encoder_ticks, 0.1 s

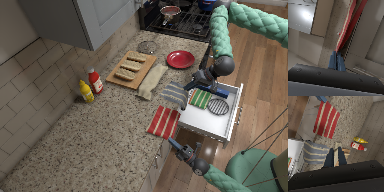R joints 93 49 -93 134 45 -85 -23, 687 -138 640, 71 0 -71, 66 35 66, 13. L joints 8 18 -27 104 -5 12 -64, 773 47 426, 76 -54 38, 31 -21 -93, 3. Torso joints 720. Base. Camera 805 517 1366, 11 -64 -76, -99 -7 -8
3108,2611,986,3578,2564,1079,1792,13,2138,2256,1745,3230,1990,2180,1324,3,720,0,0,2048

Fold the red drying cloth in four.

3108,2611,986,3577,2564,1079,1792,13,2133,2235,1754,3210,1987,2221,1316,40,720,0,0,2048
